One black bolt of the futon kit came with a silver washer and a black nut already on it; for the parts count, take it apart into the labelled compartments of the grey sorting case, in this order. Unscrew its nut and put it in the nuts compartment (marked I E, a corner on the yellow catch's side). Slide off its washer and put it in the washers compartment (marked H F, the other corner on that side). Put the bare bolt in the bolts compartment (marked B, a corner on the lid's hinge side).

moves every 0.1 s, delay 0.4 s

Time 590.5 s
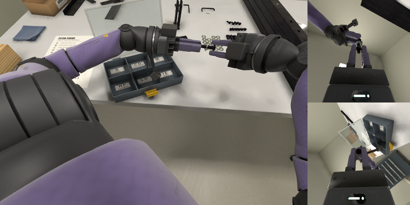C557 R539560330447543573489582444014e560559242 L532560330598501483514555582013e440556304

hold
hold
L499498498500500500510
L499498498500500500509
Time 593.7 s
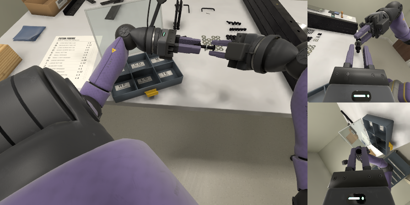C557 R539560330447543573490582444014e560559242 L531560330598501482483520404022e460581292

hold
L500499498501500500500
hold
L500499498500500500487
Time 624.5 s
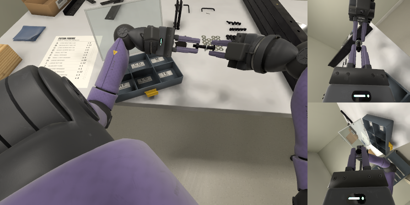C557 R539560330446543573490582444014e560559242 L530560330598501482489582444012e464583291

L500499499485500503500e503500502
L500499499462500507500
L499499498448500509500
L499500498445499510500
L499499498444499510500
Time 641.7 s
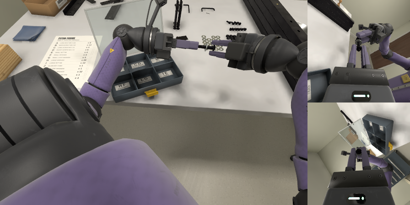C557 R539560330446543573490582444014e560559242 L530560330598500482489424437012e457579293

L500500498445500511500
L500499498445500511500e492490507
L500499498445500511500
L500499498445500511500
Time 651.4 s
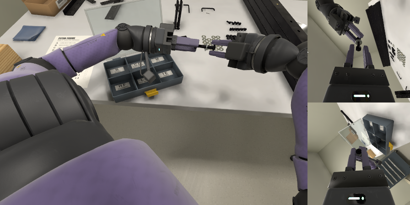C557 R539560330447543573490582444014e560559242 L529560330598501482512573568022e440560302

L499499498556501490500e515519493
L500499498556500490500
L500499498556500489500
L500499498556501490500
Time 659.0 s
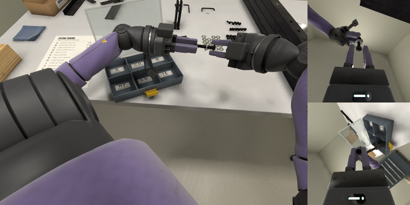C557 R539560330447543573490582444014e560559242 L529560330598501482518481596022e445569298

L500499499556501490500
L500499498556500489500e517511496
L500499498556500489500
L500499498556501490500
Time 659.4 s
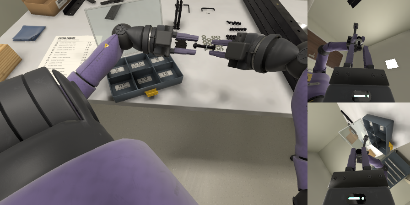C557 R539560330447543573490582444014e560559242 L529559330598501482511418556022e450575295

L499499498556501490500
L499499498555500489500
L500499498555500489500
L500499499556501490500
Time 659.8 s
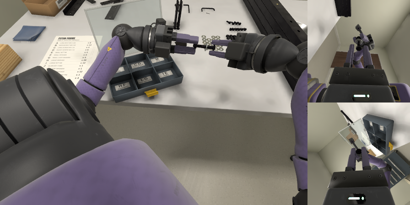C557 R539560330447543573490582444014e560559242 L529560330598501482496403474022e456579293

L500499499556501490500
L500499498556501490500e514504499
L500499498556500489500
L500499498556500489500
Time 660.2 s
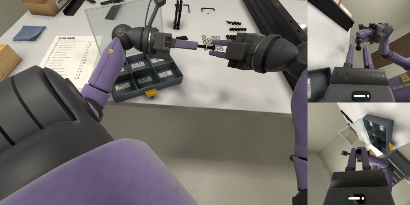C557 R539560330447543573490582444014e560559242 L529559330598501482484457411022e460581292

L500499499556501490500
L500499499557501490500
L500499498551500491500
L500499498530500495500
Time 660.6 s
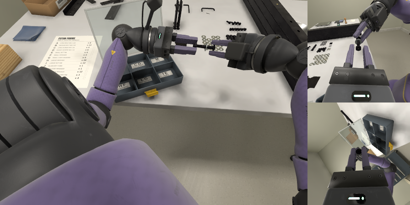C557 R539560330447543573490582444014e560559242 L529560330598501482485551416022e464583291

hold
hold
L499499498500500500487
hold
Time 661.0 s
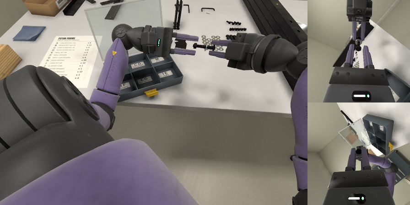C557 R539560330447543573490582444014e560559242 L529560330598501482492590458022e466583290

hold
hold
hold
hold
hold
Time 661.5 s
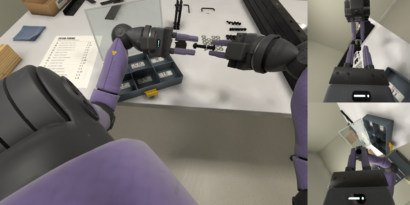C557 R539560330447543573490582444014e560559242 L529560330598501482492591459012e466583290

L500499499500500500490
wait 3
L500499498486500502500
L500499498463500507500e500499502
L500499498448499510500
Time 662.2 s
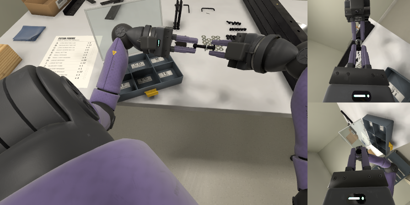C557 R539560330447543573490582444014e560559242 L529560330598501482491591459012e466583291

L500500499445499510500
L500500498445499510500
L500499498444499511500
L500499498444500511500
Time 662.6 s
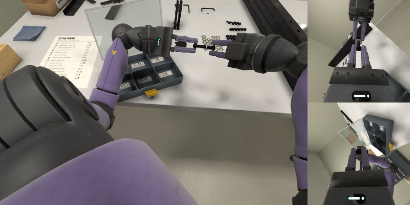C557 R539560330447543573490582444014e560559242 L529560330598501482486568428012e465583291

L500500498445500510500
L500500498444499511500e495497503
L500500498444499511500
L500499498445500511500
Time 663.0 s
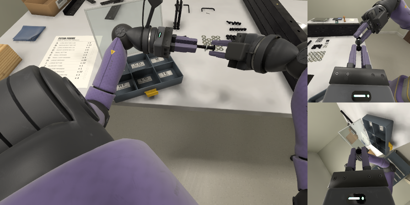C557 R539560330446543573490582444014e560559242 L529559330598501482482489402012e461581292

L500499498445500511500
L499500498444500511500
L499499498444500510500
L500499498445500511500
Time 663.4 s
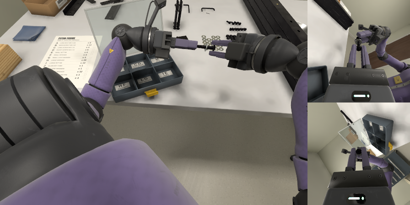C557 R539560330446543573490582444014e560559242 L529559330598501482492411455012e457580293

L500499498445500511500e491491506
L500499498444500511500
L500499498444500511500
L499499498445500511500
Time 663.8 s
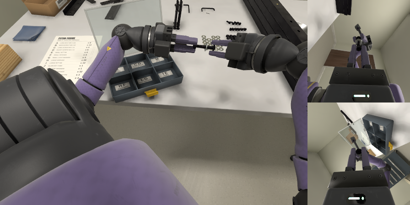C557 R539560330446543573490582444014e560559242 L529559331598500482505404528012e452576294

L499499498445500511500
L500499498445500510500e492487508
L500499498445500510500
L500499498444500511500
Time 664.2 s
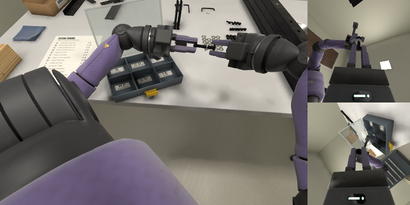C557 R539560330447543573490582444014e560559242 L529560331598500482516460590012e447571297

L499499498445500511500
L499499498460500508500
L500499498482500503500
hold
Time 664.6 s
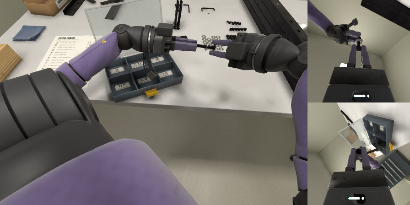C557 R539560330447543573490582444014e560559242 L529559331598501482515554583012e442564300

hold
L500499498501500500510
hold
hold
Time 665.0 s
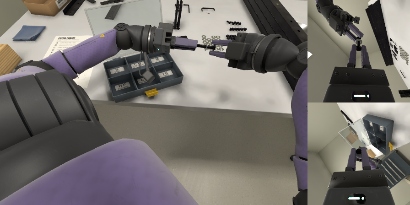C557 R539560330447543573490582444014e560559242 L529559330598500482510581558012e440560301

L499499498
L499499498505500499500
L499499498526500495500e507512497
L499498498547500492500
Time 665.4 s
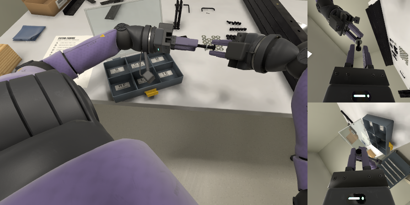C557 R539560330447543573490582444014e560559242 L529560330598501482510581558022e440560301

L500499498555501490500
L500499498556501490500
L500499498555500490500
L499499498556500490500e516517494
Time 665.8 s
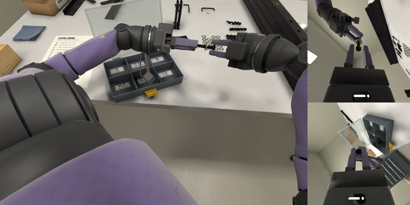C557 R539560330447543573490582444014e560559242 L529559330598500482514562578022e442564300

L499499498556501490500
L500499498556501489500
L500499498556500489500
L500499498556500490500
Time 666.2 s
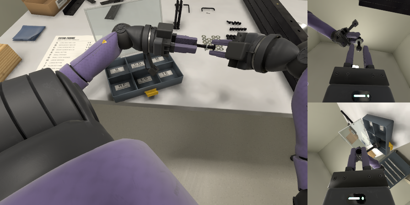C557 R539560330447543573490582444014e560559242 L529559330598501482517469593022e447571296

L500499498556500490500
L500499499556501489500
L499499499556501489500
L499499498555500490500
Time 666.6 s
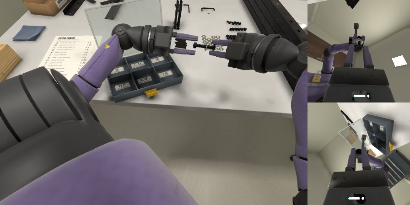C557 R539560330447543573490582444014e560559242 L529559330598501482508407536022e452577294

L500499498556500490500
L500499498556501490500e515505499
L500499499556501489500
L500499499556501489500
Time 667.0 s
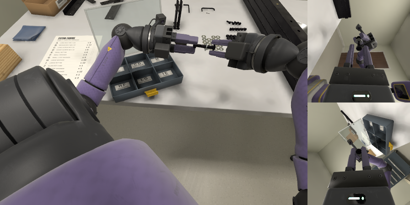C557 R539560330447543573490582444014e560559242 L529559330598501482492412454022e457580293

L500499498556500490500
L500499498556500490500
L500499498556501490500
L500499499556501489500
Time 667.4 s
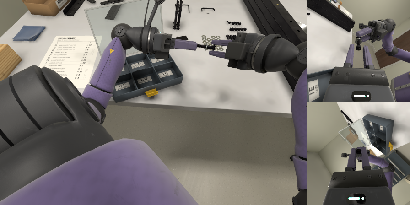C557 R539560330447543573490582444014e560559242 L529560331598501482482479404022e462582291

L500499499556501489500e512502500
L500499498551500491500
L500499498530500495500
hold
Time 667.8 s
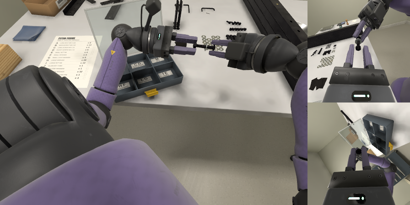C557 R539560330447543573490582444014e560559242 L529560330598501482484553416022e465583291

hold
L499499498500500500487
hold
hold
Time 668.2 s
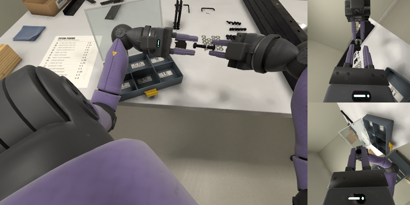C557 R539560330447543573490582444014e560559242 L529560330598501482492591460022e467584290

hold
hold
hold
L500499499500500500490
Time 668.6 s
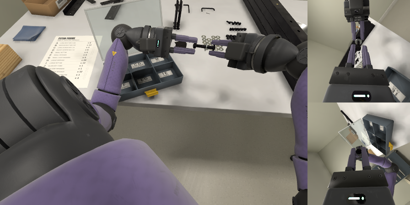C557 R539560330446543573490582444014e560559242 L529560330598501482492591460013e467584290

hold
hold
L500499498485500503500
L500499498462500507500
L500499498449499509500
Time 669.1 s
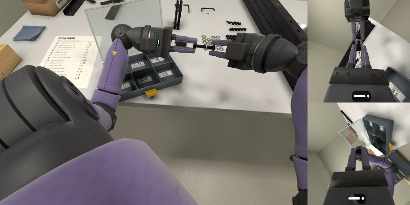C557 R539560330447543573490582444014e560559242 L529560331598501482492591460012e467584290

L500499498445499510500
L500499498444500511500e496497503
L500500499444500511500
L500500498445499510500
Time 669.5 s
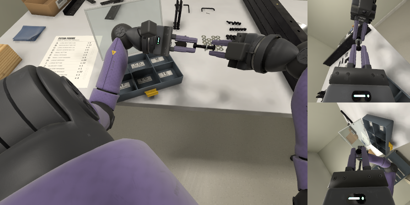C557 R539560330446543573490582444014e560559242 L529560330598501482485553416012e465583291

L500500498445499511500
L500499498444500511500
L500499498444500511500
L500500498444499511500e494496504
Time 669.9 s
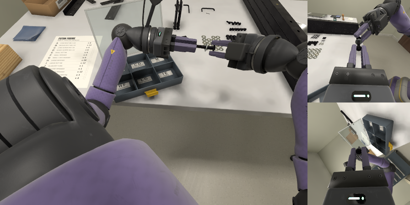C557 R539561330447543573490582444014e560559242 L529560331598500482483479404012e462582291

L500499498445499511500
L500499498445500510500
L499499498445500510500
L499500498444500511500
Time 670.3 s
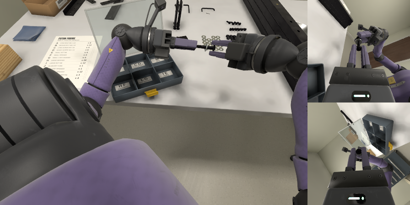C557 R539561330446543573490582444014e560559242 L529560331598501482494407463012e458580292

L500499498444500511500
L500499498445500511500
L500499498445500511500e492490507
L500499498445500511500
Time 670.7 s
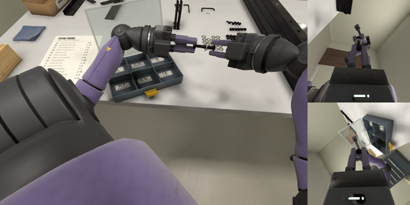C557 R539560330446543573490582444014e560559242 L529560331598500482508412546012e452577294

L500499498444500510500
L499499498444500510500
L499499498445500511500
L500499498445500511500
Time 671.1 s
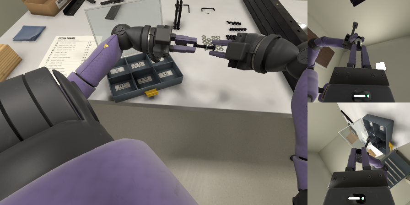C557 R539560330447543573490582444014e560559242 L529560331598501482517479596012e447572296

L500499498445500510500
L500499498460500507500e498490506
L500499498482500504500
hold
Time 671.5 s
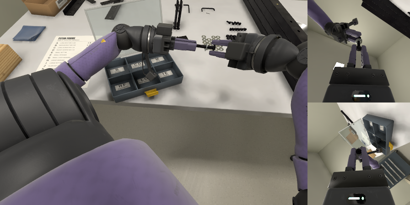C557 R539560330447543573490582444014e560559242 L529560331598501482514553584012e442565299

hold
L500499498501500500510
hold
hold
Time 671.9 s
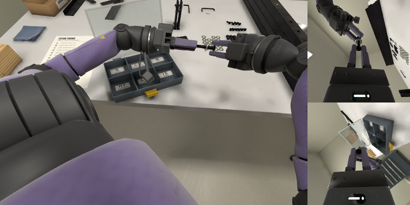C558 R539560328447543573489582444014e559559240 L529559329598501481510580559012e440561300

hold
L499499498505500499500
L499499498526501495500
L499499498547501491500
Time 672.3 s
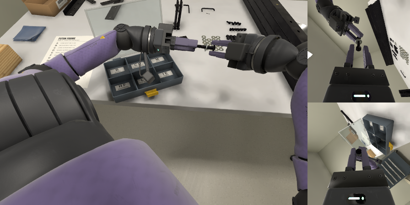C558 R539560328447543573489582444014e559559240 L529559329598501481510580559022e440561300

L500499498555500490500
L500499498556500490500
L499499498556501490500e515518495
L499499498556501490500
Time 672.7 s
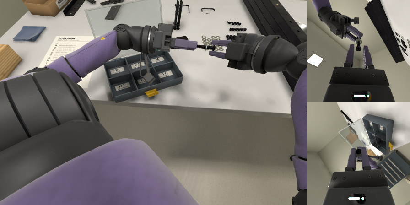C558 R539560328447543573489582444014e559559240 L529559329598501481517542589022e442565298

L500499499556500489500
L500498499555500489500
L500499498556500490500
L500499498556500490500
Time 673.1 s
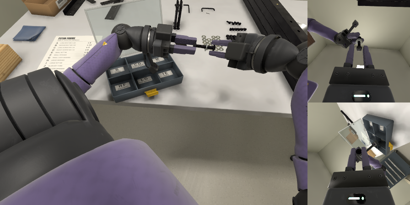C557 R539560330447543573490582444014e560559242 L529560330598501482517457589022e448572296

L500499498556501490500
L500499498556501490500
L500499499556501489500e516508497
L499499499556500489500
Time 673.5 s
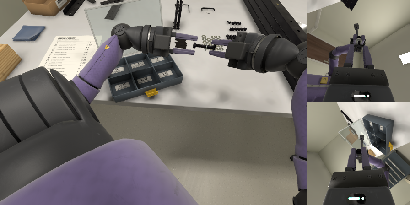C557 R539560330447543573490582444014e560559242 L529559330598501482506403525022e453577294

L500499498555500490500
L500499498556501490500
L500499498556501489500
L500499499556500489500
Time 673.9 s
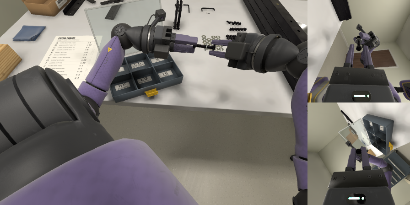C557 R539560330447543573490582444014e560559242 L529560331598501482492413452022e458580292

L500499498556500490500
L500499498556501490500e512502500
L499499498556501490500
L500499499556501490500
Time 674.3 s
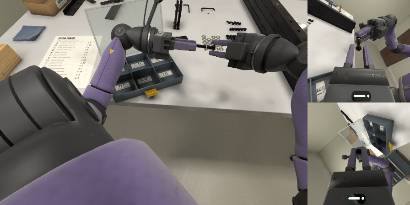C557 R539560330447543573490582444014e560559242 L529560331598501482483491402022e462582291

L500499499556501490500
L500499498551500490500
L500499498530500494500
L500499498510500499500
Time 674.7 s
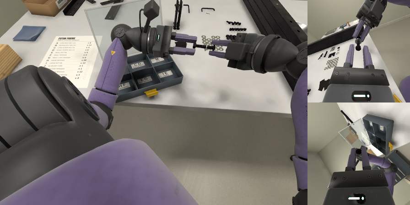C557 R539560330447543573490582444014e560559242 L529560331598501482486571430022e466583291

hold
hold
L499499499500501500487
hold
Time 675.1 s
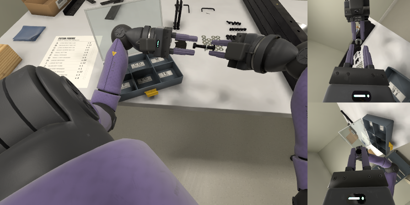C557 R539560330447543573490582444014e560559242 L529560330598501482492592462022e467584290

L500499498
hold
hold
hold
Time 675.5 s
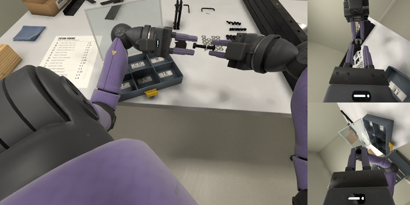C557 R539560330447543573490582444014e560559242 L529560331598501482492592462013e467583291

L500499498500500500490
hold
L500499498494500501500
L500499498474500504500e502500501
L500499498454499508500
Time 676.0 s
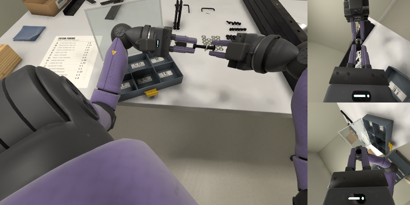C557 R539560330446543573490582444014e560559242 L529560331598501482492592462012e467583291

L500499498447499510500
L500499499445499510500
L500499499445500510500
L500499498445500510500e496497503
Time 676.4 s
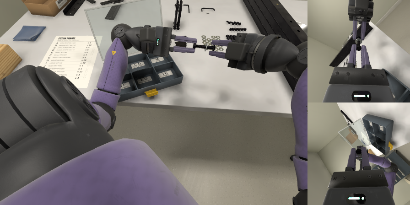C557 R539560330446543573490582444014e560559242 L529560330598501482487570430012e466583290

L500499498445499511500
L500500498445499511500
L500500498445500510500
L500499498445500511500
